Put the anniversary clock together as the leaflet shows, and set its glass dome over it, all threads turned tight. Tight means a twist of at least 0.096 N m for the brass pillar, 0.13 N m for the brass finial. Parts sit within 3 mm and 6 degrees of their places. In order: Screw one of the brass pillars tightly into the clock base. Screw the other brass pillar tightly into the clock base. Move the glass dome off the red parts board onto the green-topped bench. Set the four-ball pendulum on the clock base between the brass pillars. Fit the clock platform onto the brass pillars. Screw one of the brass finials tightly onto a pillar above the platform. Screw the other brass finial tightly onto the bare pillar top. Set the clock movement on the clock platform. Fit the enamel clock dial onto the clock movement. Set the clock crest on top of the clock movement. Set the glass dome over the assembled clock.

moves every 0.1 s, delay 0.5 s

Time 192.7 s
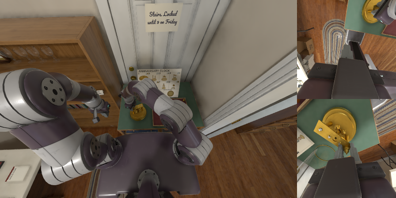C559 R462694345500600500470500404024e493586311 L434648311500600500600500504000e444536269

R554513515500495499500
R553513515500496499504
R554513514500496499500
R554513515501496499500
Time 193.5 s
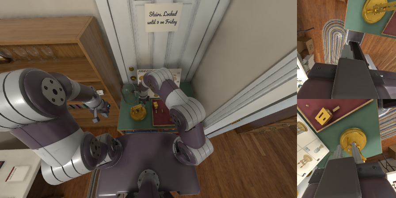C559 R491689355499600500478499403031e510577317 L433648311500600500600500503000e444536268

R554513515501496499500
R554513515501496499504
R554513514501496499500
R555513514501496499500
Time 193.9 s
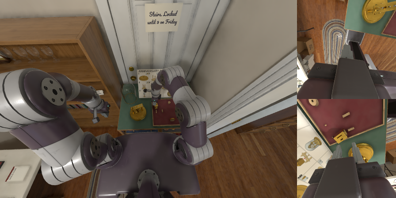C559 R514695362499600500483500401034e524579324 L433648310500600500600500504000e444536268

R554514514500496499500
R554513515500496499504
R555513515501496499500
R554513514501496499500
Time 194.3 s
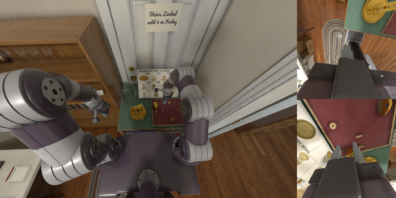C559 R538700369500600500489500401038e538584329 L433648310500600500600500504000e444536268

R549512513501496499500
R543510511501496499500
R531507507
R520505503
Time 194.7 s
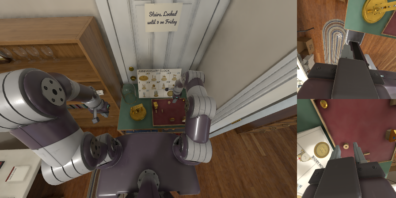C559 R564706377499600499496499400042e557595333 L433648310500600500600500504000e444536268

R509502501500499499500
R502500499
hold
R499499498501500499500
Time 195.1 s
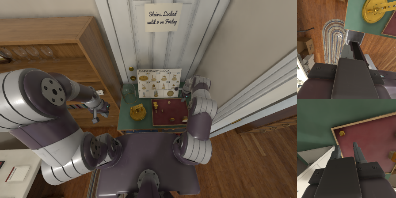C559 R582711383499600500501500400042e565604333 L433648310500600500600500504000e443536268

hold
hold
R498500497
hold
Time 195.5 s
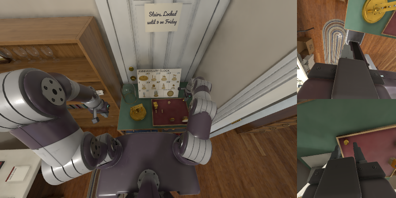C559 R588712385499600500503500400042e568609333 L433648310500600500600500504000e443536268

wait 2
R498502497500500500483
R498505497
R498504497
hold
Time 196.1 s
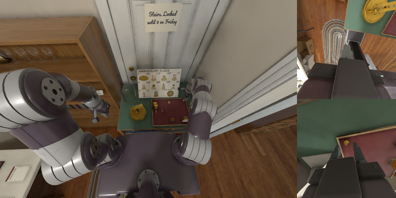C559 R588712385500600500503500400042e568608333 L433648310500600500600500504000e443536268

hold
hold
hold
hold
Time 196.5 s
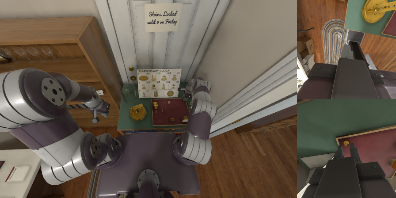C559 R588714385500600500503500400025e569610333 L433648310500600500600500504000e443536268

R498499498
hold
R498498497
hold
R499499497
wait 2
R498501498
R498504498
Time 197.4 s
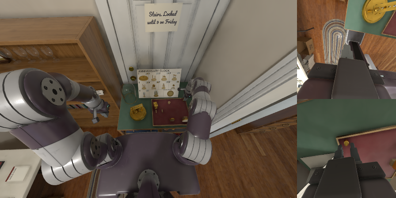C559 R588714385500600500503500400025e568609333 L433648310500600500600500504000e443536268

R498505497
R498505497
R498504497
R498504497
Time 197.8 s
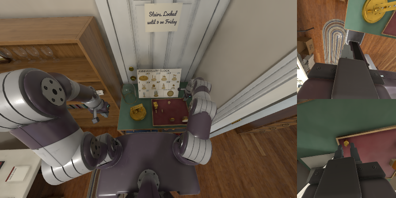C559 R588714385500600500503500400025e569610333 L433648310500600500600500504000e443536268

R498505497
R498505497
R498505497
R498504497
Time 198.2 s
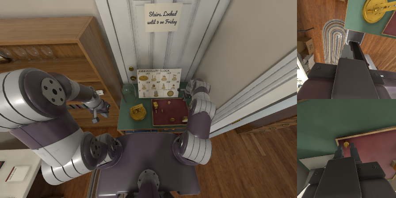C559 R588716385500600500503500400025e569612333 L433648310500600500600500504000e443536268

R498504497
R498504497
R498505497
R498504497
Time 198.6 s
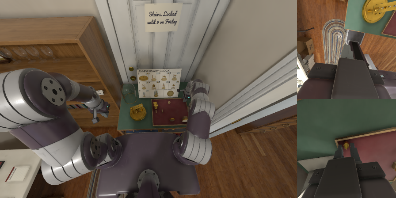C559 R588718385500600500503500400025e569614333 L433648310500600500600500504000e443536268

R499502496
hold
R498499497
hold
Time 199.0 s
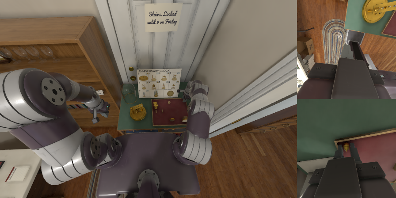C559 R588721385500600500503500400025e569616333 L433648310500600500600500504000e443536268

R498499497499499500483
hold
R498499497500500499500
hold
hold
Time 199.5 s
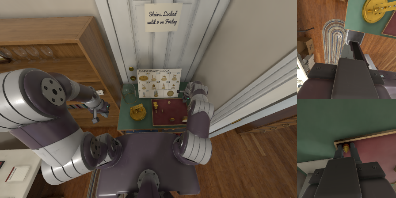C559 R588722385500600500503500400025e569618333 L433648310500600500600500504000e443536268

hold
R498490497
R497480497500499500500
R491472496500494500500
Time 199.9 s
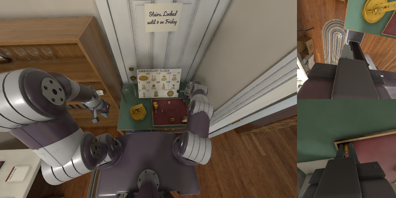C559 R588722385500600499503499400017e568618333 L433648310500600500600500504000e443536268

R483470493500487500500
R472475491500476500500
R463482488499466500500
R458487487499462500500
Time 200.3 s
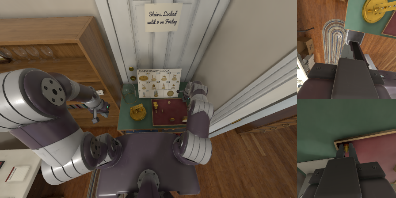C559 R588719385501600500503500400017e568614333 L433648310500600500600500504000e443536268

R456488487499461500500
R456488487499461501500
R457487487499461501500
R457488487499461500500
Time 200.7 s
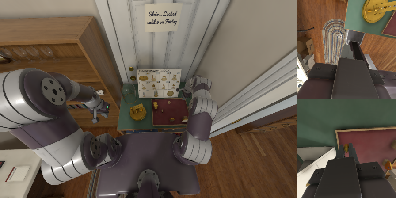C559 R582709383501600501523501403017e565602333 L433648310500600500600500504000e443536268

R456488486499461500500
R456488487500461500500
R456488487500461500500
R456488487499461500500
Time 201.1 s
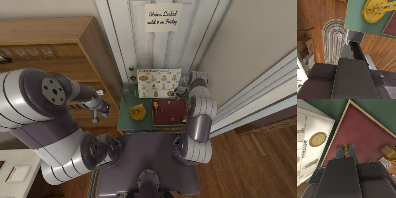C559 R564704378501600501572500431017e555592332 L433648310500600500600500504000e444536268

R456488487499461500500
R456488487499461500500
R457488487499461500500
R456488487499461500500
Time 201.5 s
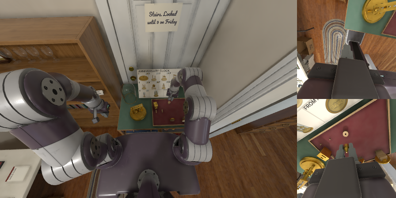C559 R544698372500600501599500488017e541583329 L433648310500600500600500504000e444536268

R456489487500461500500
R456488488500461501500
R456489487499461500500
R456489487499461500500
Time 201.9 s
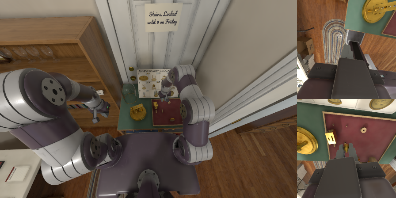C559 R529693367500600501593499537017e532579326 L433648310500600500600500504000e444536268

R456489488500461500500
R456488488500461500500
R457489488499462500500
R462496489499465500500
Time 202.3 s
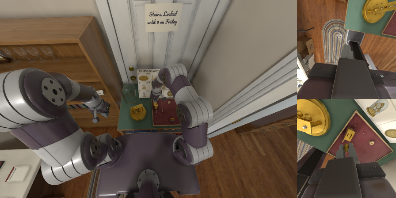C559 R509687361500600501552499586017e519574320 L433648310500600500600500504000e444536268

R469504491500471501500
R480512494500483501500
R491516497
R497511499
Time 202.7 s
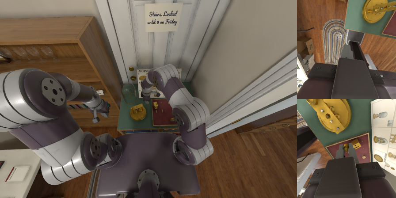C559 R493683356500600501504499600017e512572316 L433648310500600500600500504000e444536268

R499504499
hold
R499501498
hold
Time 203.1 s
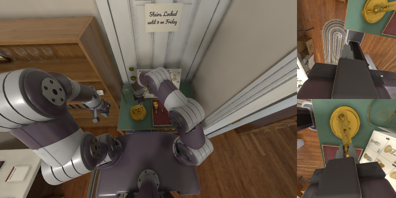C559 R481683353500600500463500593017e505575314 L434648311500600500600500504000e444536269

hold
hold
hold
hold
